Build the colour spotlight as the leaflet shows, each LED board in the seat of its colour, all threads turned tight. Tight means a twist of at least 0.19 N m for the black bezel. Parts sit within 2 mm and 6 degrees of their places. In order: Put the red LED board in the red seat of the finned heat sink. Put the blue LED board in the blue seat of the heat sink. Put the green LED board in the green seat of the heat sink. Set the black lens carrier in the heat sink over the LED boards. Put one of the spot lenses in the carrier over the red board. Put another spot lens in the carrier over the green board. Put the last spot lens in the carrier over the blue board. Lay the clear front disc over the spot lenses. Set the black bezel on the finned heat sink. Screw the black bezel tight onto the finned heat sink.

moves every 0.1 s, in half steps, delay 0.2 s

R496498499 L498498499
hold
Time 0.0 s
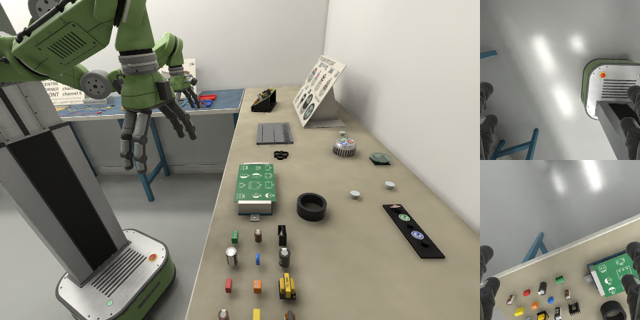C531 R458549351500600500546500589126t518426647i518574647m482574647r482426647e383502361 L435569481500600500453500411126t518574647i518426647m482426647r482574647e365532460

hold
L496498499
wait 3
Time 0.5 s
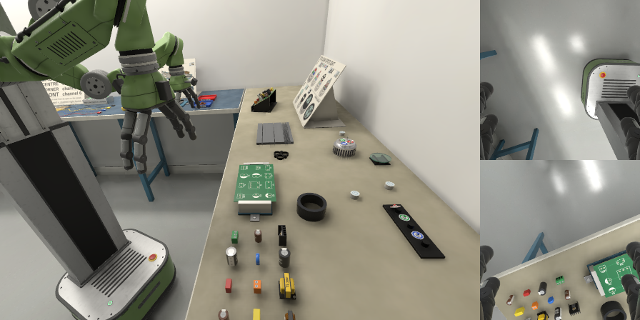C531 R458549351500600500546500589126t518426647i518574647m482574647r482426647e383502361 L436569481500600500453500412126t518574647i518426647m482426647r482574647e366531460

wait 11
R495500497 L498498496t500499500i500501500m500501500r500499500
R483506479t500506500i500494500m500494500r500506500 L503500478500504500500t500494500i500506500m500506500r500494500
R469514457t500512500i500489500m500489500r500511500 L511502456500508500500t500488500i500512500m500512500r500488500
R455522435i500489500m500489500r500511500 L517502429500512500500t500488500i500512500m500512500r500488500
R445528418t500509499i500489499m500489499r500511499 L522504411501514498500t500491500i500511500m500511500r500489500
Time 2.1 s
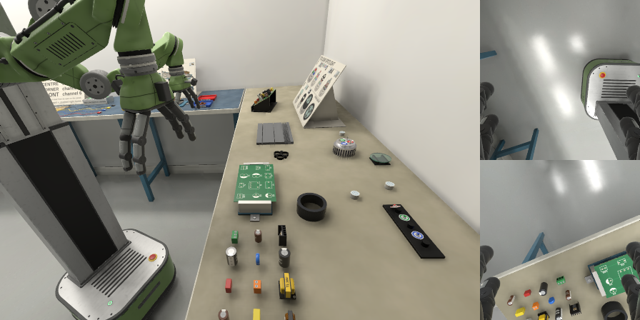C531 R457550349500600500546500589126t518427647i518573647m482573647r482427647e382503360 L436570479500600500453500412126t518572647i518428647m482428647r482572647e365531460

R439532409t500506500i500489500m500489500r500511500 L525506400501516498500t500494500i500511500m500511500r500489500
R436534410t500506500i500489500m500489500r500511500 L526506399498518499500t500495500i500511500m500511500r500489500
R436532410t500506500i500488500m500488500r500512500 L526504399497518501500t500495500i500511500m500511500r500489500e532502485
R437532411t500506500i500489499m500489499r500511499 L527506400498516499500t500494500i500511498m500511498r500489498
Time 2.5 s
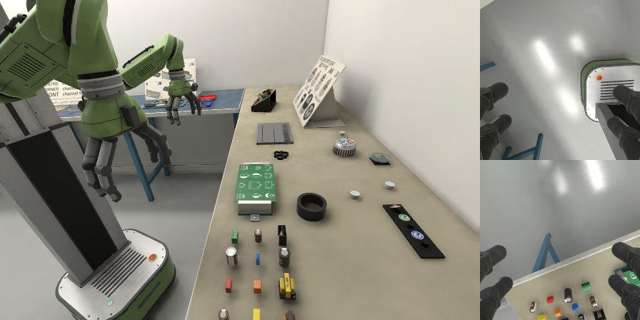C531 R446556333500600500546500589101t518441646i518558647m482558647r482442647e374510353 L441571462500600501444501417101t518559647i518442647m482442647r482558647e367531458

R439532409t500507500i500489494m500489494r500511494 L523506399498516499500t500493500i500511494m500511494r500489494
R439532409t500508500i500488489m500488489r500512489 L514506398498518499500t500492500i500512489m500512489r500488489
R439532409t500509499i500487485m500487485r500513485e468512466 L491506399498520499500t500491499i500512486m500512486r500488486
R436534410t500509495i500489489m500489489r500511489 L467508407498520499500t500491495i500504493m500504493r500496493
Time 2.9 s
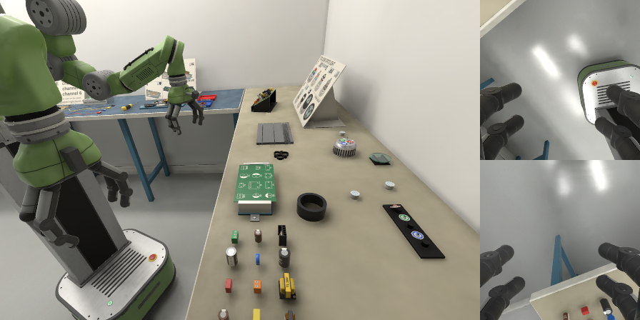C531 R433563314500600500546500589080t518448647i518544645m482544645r482456645e365517345 L447572440500600501434500425080t518552647i518456645m482456645r482544645e374531454

R436532410t500509492i500489494m500489494r500510494 L438506421498520499500t500491492i500504494m500504494r500496494
R436532413t500509488i500490498m500490498r500510498 L419506435498518499500t500491488
R437530411t500512488i500489499m500489499r500511499 L410506443497518501500t500493491
R437530411498500499500t500510492i500487500m500487500r500513500 L410508448497518501500t500497495
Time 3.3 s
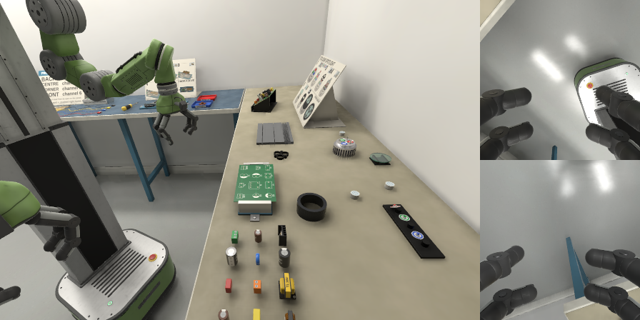C531 R420570294500600501546500589054t518460642i518529631m482529631r482471631e358520338 L441574420500600501424501435058t518540643i518466633m482466633r482534633e372531451

R440532415t500508496i500489500m500489500r500511500 L410508448499518502500t500498496e463506516
R445530418t500506499i500495500m500495500r500505500e482496459 L410508448499516502500t500497497e470506516
R456524433t500505500i500497500m500497500r500504500e488490465 L411506449499516502500t500498500i500504498m500504498r500496498e475502515
R467514453t500507500e491492474 L417506455499516502500t500499500i500500499m500500499r500500499e484498513
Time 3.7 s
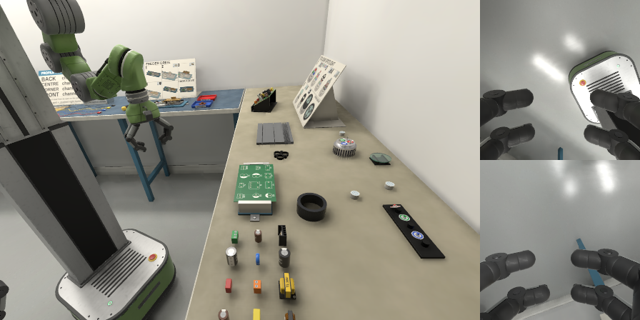C531 R407577275500600501546499589028t518472631i518516631m482516631r482484631e352522329 L422576408501600501416501446049t518534634i518469631m482469631r482531631e362532454

R480508479t500511500e496502488 L432506465499512502500t500500499i500499500m500499500r500501500e490500508
Rt500507500e501502496 L453502477499508502500i500498501m500498501e495500504
Rt500506500 L475500490
Rt500501499i500498499m500498499r500502499 L492500497
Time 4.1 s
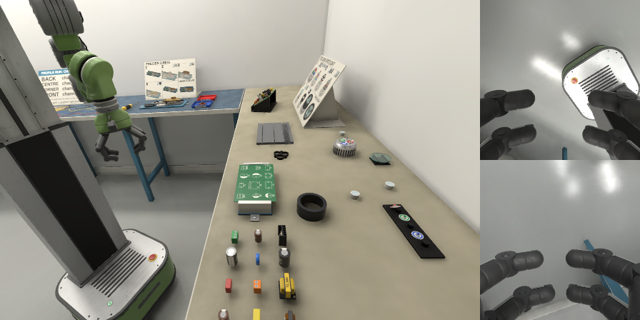C531 R400582264500600501546499589017t518480631i518513631m482513631r482487631e350521323 L405577398501600501410502456046t518532632i518470630m482470630r482530630e357533457

Rt500503498i500494497m500494497r500505497
Rt500501499i500499499m500499499r500501499
Rt500502500i500501500m500501500r500498500
R499498502t500501501
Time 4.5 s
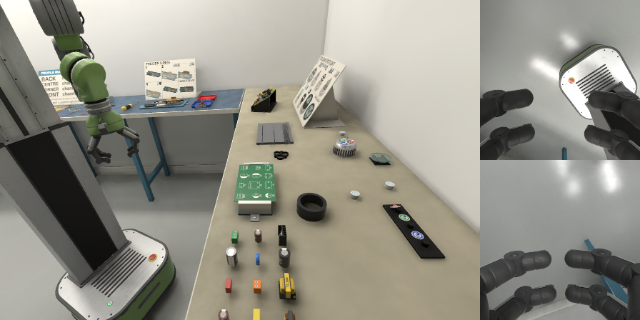C531 R400581264500600500546500589010t518486630i518511630m482511630r482489630e350521323 L402577396501600500410501457047t518532631i518469631m482469631r482532631e357532457

Ri500502501m500502501r500498501 L498498506
hold
hold
hold
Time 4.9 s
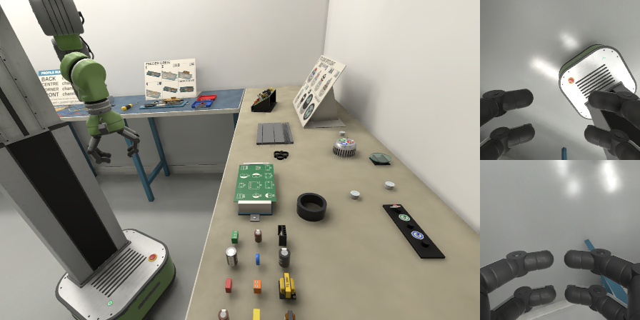C531 R400581264500600500546500589009t518487630i518512630m482512630r482488630e350521323 L402577396501600500410501457047t518532631i518469631m482469631r482532631e357532457

B501501501
B505503502
B511506505
B518509508
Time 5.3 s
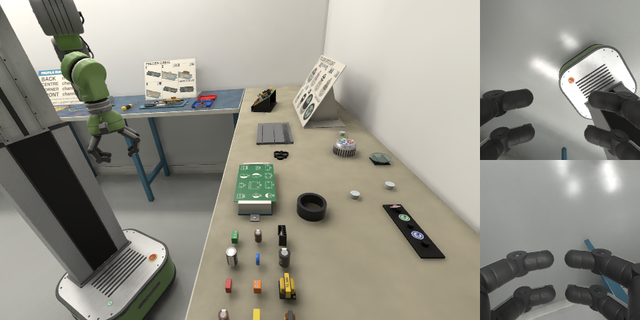C531 R401581264500600500546500589009t518487631i518512630m482512630r482488630e350521323 L402577397501600500410501457047t518532631i518469631m482469631r482532631e357532457

B524513511
B529516513
B534519516
L501500503 B538521518
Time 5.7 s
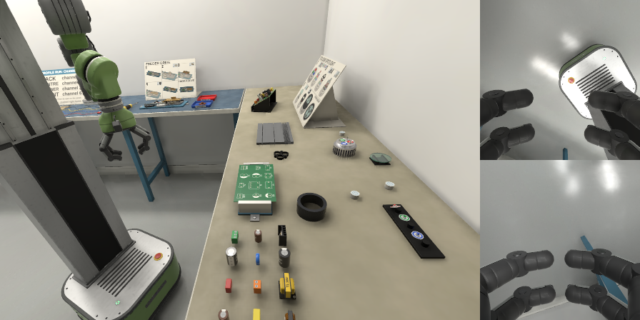C531 R414581267501600500544500590009t518487631i518512630m482512630r482488630e360521324 L411577399501600500411501455047t518532631i518469631m482469631r482532631e364532458

B543524520
B547526522
B550528523
B553530524
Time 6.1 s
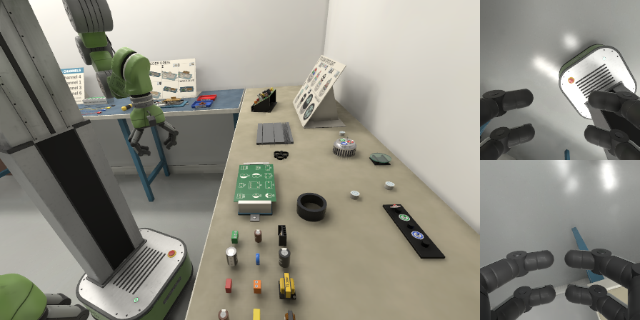C531 R438581272500600500540500592009t518487631i518512630m482512630r482488630e384521327 L429577404501600500413501450047t518532631i518469631m482469631r482532631e381532461

B555531526
B557532527
B558533527
B559533527
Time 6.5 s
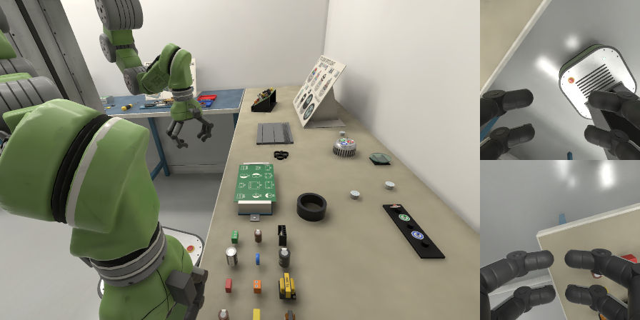C531 R479582284500600500532500595009t518487631i518512630m482512630r482488630e416521334 L460577415500600500418501443047t518532631i518469631m482469631r482532631e403532467

B558533527
B557533527
B556532527
B554530526
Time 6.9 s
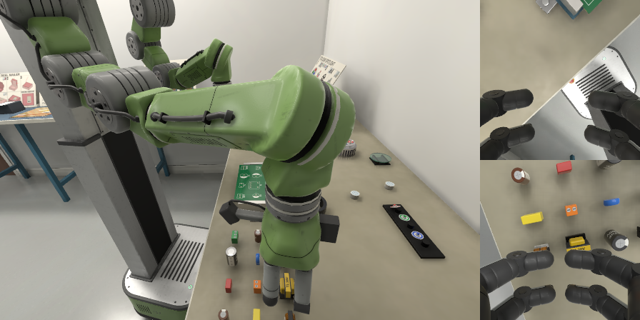C531 R514581297500600500525500597009t518487631i518512630m482512630r482488630e452521343 L485577426500600500422501438047t518532631i518469631m482469631r482532631e428532475

B552529524
B549527522
B545525521
B541523519
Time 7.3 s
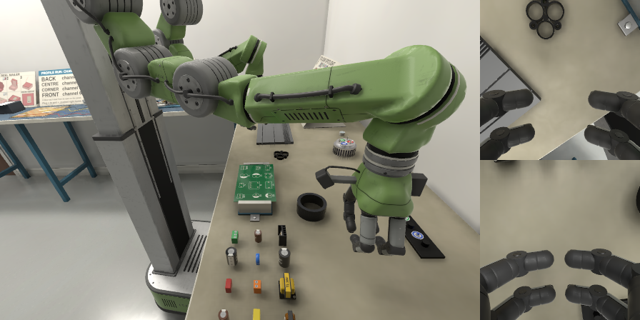C531 R554581316500600500517500599009t518487631i518512630m482512630r482488630e484521355 L514577442500600500427501431047t518532631i518469631m482469631r482532631e450532485

B536521517
B531517515
B526514512
B521511509
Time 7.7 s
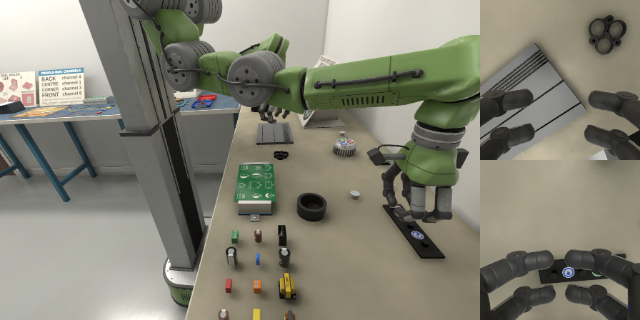C531 R576581328500600500512500599009t518487631i518512630m482512630r482488630e508521366 L530577453500600500431500428047t518532631i518469631m482469631r482532631e467532494

B515508507
B508504504
hold
hold
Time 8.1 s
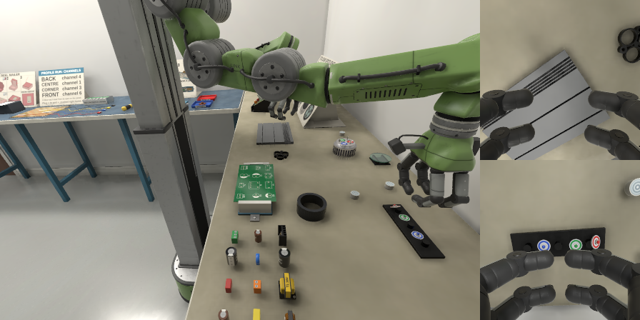C531 R590581337500600500509500600009t518487631i518512630m482512630r482488630e520521372 L541577460500600500433500426047t518532631i518469631m482469631r482532631e475532498

hold
hold
hold
hold
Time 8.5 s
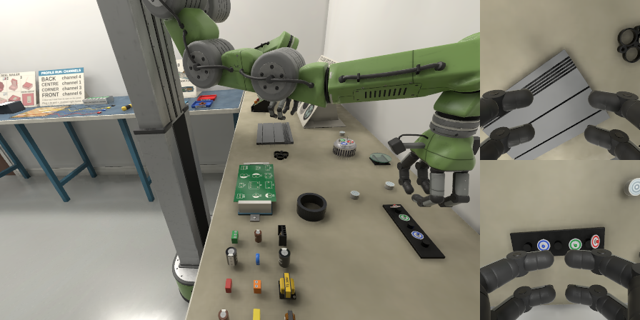C531 R589581336500600500509500600009t518487631i518512630m482512630r482488630e521521372 L540577459501600501433501426047t518532631i518469631m482469631r482532631e476532498

hold
hold
hold
hold
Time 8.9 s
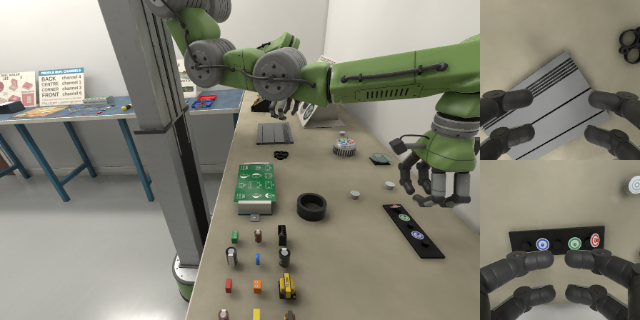C531 R590582337500600500509500600009t518487631i518512630m482512630r482488630e521521372 L541577459500600501433501426047t518532631i518469631m482469631r482532631e476532498

R508492498
R522486496
R528482495
R524484497
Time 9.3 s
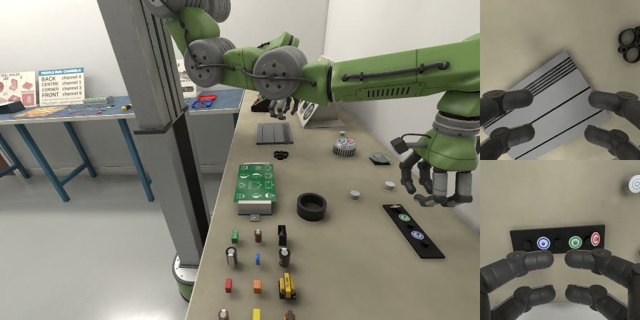C531 R590581336500600500509500600009t518487631i518512630m482512630r482488630e522520372 L540577459500600501433501426047t518532631i518469631m482469631r482532631e476532498

R513488499
R502494501
hold
hold
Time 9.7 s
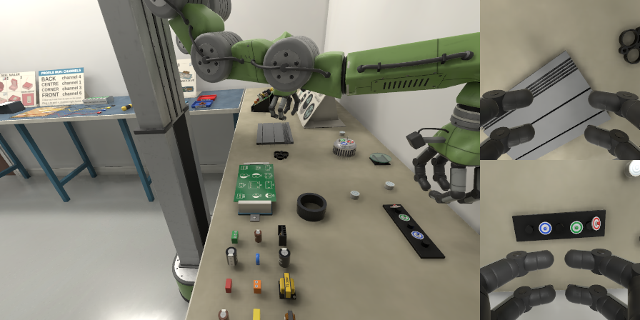C531 R596578335500600500509500600009t518487631i518512630m482512630r482488630e527516370 L541577459500600501433501426047t518532631i518469631m482469631r482532631e476532498

hold
hold
R498498503
R497496505
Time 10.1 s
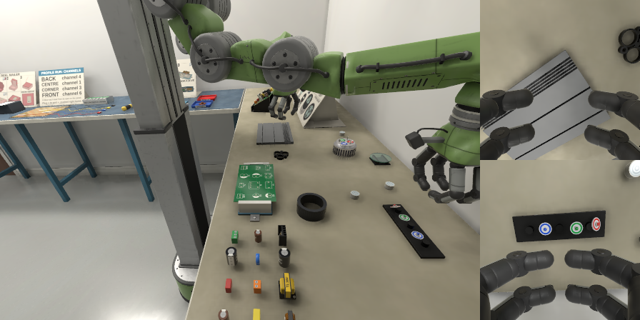C531 R596578335500600500509500600009t518487631i518512630m482512630r482488630e526516370 L540577459500600501433501426047t518532631i518469631m482469631r482532631e476532498

hold
hold
hold
R495504511491518496500
R491510523480540491500
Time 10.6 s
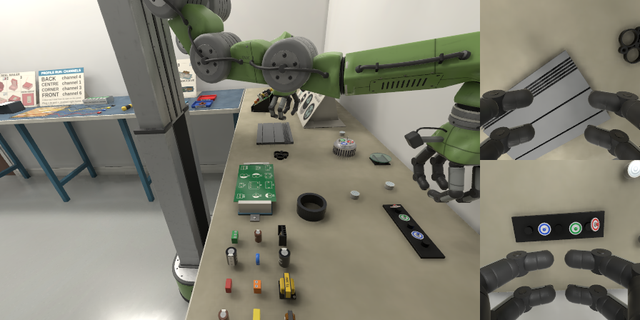C531 R595578336500600500509500600009t518487631i518512630m482512630r482488630e526516370 L540577459500600501433501426047t518532631i518469631m482469631r482532631e476532498

R484520538467562485500
R483522546461576478500
R480526550460584470500
R482526548458584462500
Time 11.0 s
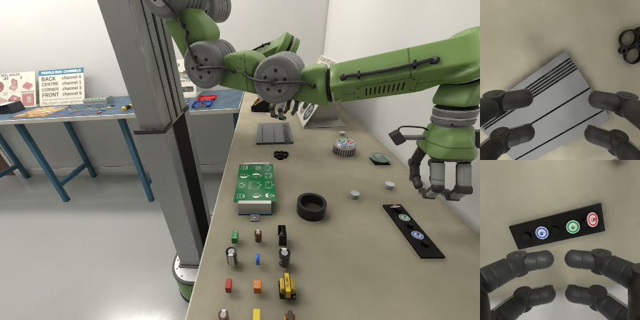C531 R594580339505599486535512593009t518487631i518512630m482512630r482488630e520525378 L540577459500600501433501426047t518532631i518469631m482469631r482532631e476532498

R483528546460580456500
R485528543465572452500
R485522536472558456500
R489516526479542466500
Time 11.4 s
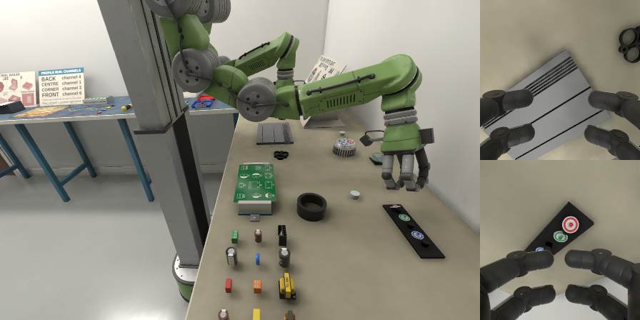C531 R591586348511587453584517551009t518487631i518512630m482512630r482488630e509540392 L540577460500600501433501426047t518532631i518469631m482469631r482532631e476532498

R495508514490522483500
R498502503497508493500
hold
R497498501500500500500
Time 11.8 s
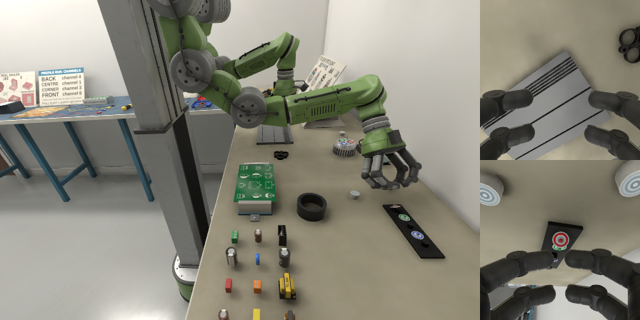C531 R589589353513576436598501520009t518487631i518512630m482512630r482488630e504545398 L540577460500600500433501426047t518532631i518469631m482469631r482532631e476532498

hold
R498500499
R500514490
R504526481
R504528476502502501500
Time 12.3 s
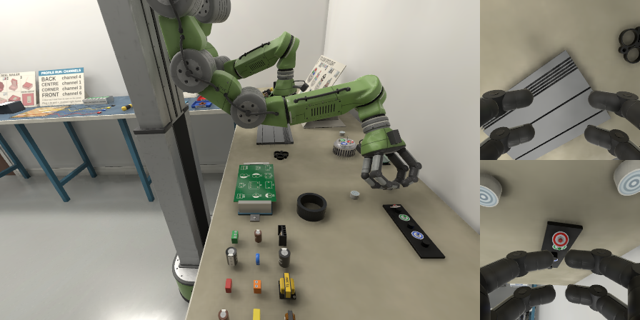C531 R589589353513576436598500520009t518487631i518512630m482512630r482488630e504546398 L540577460500600500433501426047t518532631i518469631m482469631r482532631e476532498

R503524478
R500520483
R501516488
R500508493
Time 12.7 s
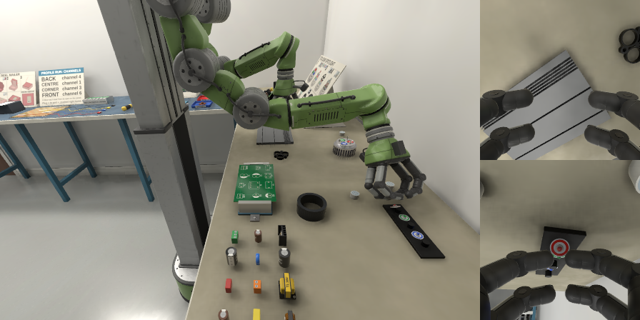C531 R590594349512576436598501519009t518487631i518512630m482512630r482488630e506546396 L540577460500600500433501426047t518532631i518469631m482469631r482532631e476532498

hold
R497498501
hold
Rt500503500i500498500m500498500r500503500
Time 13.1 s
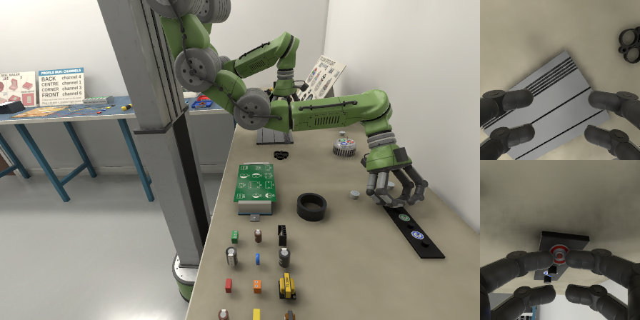C531 R591597347512576436598501519009t518487631i518512630m482512630r482488630e506546396 L540577460500600500433501426047t518532631i518469631m482469631r482532631e476532498

Rt500505500i500495500m500495500r500505500
Rt500505500
Rt500504500i500495500m500495500r500505500
Rt500504500i500495500m500495500r500505500
Rt500500499i500498499m500499499r500501499
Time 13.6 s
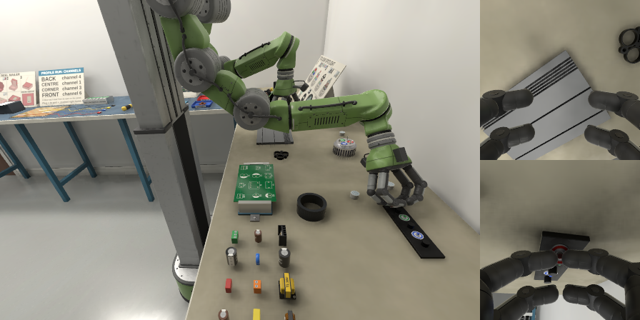C531 R591597347512576436598501519001t518492631i518509630m482509630r482491630e506546396 L540577460500600500433501426047t518532631i518469631m482469631r482532631e476532498

Rt500502497i500495496m500497497r500503497
Ri500494495m500496496r500504496
Rt500504498i500494497m500495498r500505498
hold
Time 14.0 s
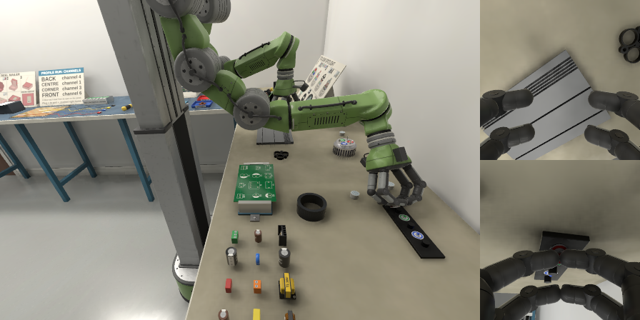C531 R590597347512576436598501519000t518492631i518508631m482507631r482493631e506546396 L540577460500600500433501426047t518532631i518469631m482469631r482532631e476532498

Ri500495498r500504498
Rt500502499i500498499m500498499r500502499
Rt500500499i500500499m500500499r500500499
Rt500499499i500501499m500501499r500499499
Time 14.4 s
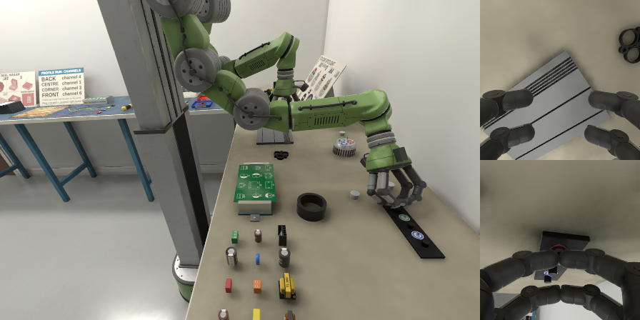C531 R590597347512576436598501519000t518492631i518507630m482506630r482494630e506546396 L540577460500600500433501426047t518532631i518469631m482469631r482532631e476532498

Rt500498499i500502499m500502499r500498499
Rt500497500i500503500m500503500r500498500
Rt500495501i500506501m500506501r500494501
hold
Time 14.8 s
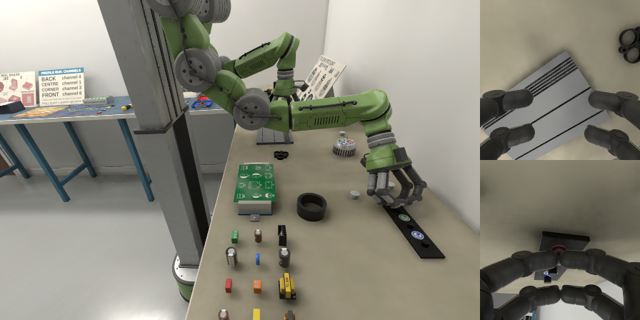C531 R591597347512576436598501519001t518491630i518508630m482507630r482493630e506546396 L540577459500600500433501426047t518532631i518469631m482469631r482532631e476532498

hold
Rt500499500m500502500
Rr500499500
Rr500499500
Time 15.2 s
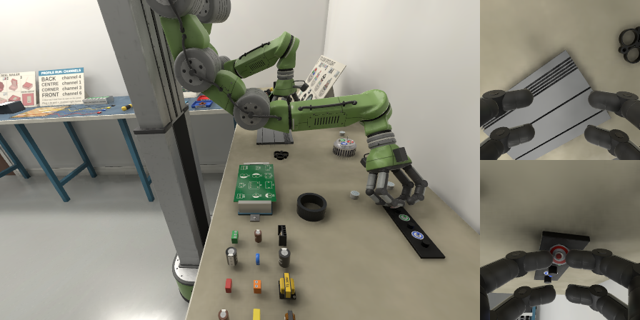C531 R590597347512576436598501519011t518486631i518513631m482513631r482487631e506546396 L540577460500600500433501426047t518532631i518469631m482469631r482532631e476532498

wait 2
R498490499507500500500t500502499i500498499m500498499r500502499
R498482499515500503500t500504498i500495498m500495498r500505498
R498474503521500505500t500501499i500499499m500499499r500502499
R497470508519500504500t500500501i500500501m500500501r500500501
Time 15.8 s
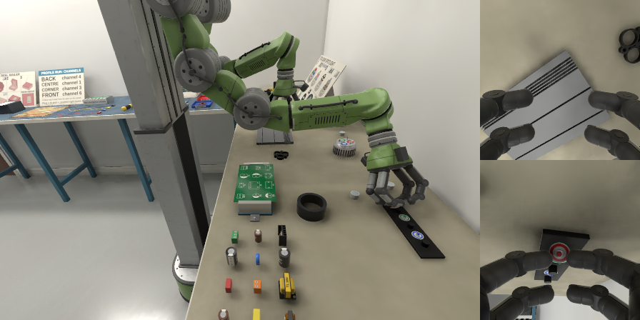C531 R591596347512578439598500519010t518487630i518513630m482513630r482487630e506546395 L540577460500600500433501426047t518532631i518469631m482469631r482532631e476532498

R495472518503500499500
R492480529485500497500
R493488532479500495500
R495490525481500496500
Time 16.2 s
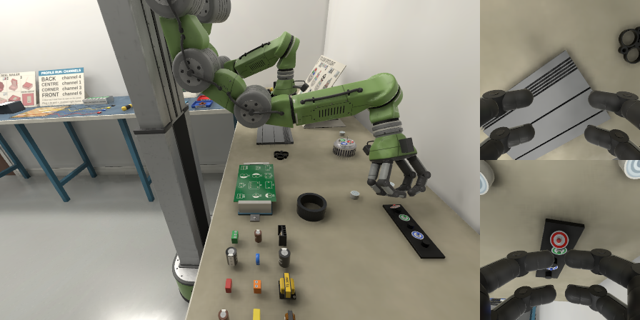C531 R590591349511583446598500519008t518488630i518512630m482512630r482488630e507544394 L540577459500600501433501426047t518532631i518469631m482469631r482532631e476532498

R495494514
R497500505496500499500
hold
R498500499
